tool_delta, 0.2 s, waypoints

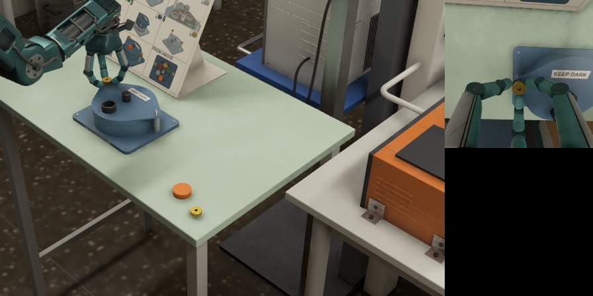R -284 1023 1606, 0 100 -1, 31 -1 -95, 28, tips 0 -22 151, 19 11 151, -19 11 152. Base. Camera 1979, 1 61 79, 100 -1 0

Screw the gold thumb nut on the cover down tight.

R501499500501500442503t500499500i501500500m500500500 B500500500
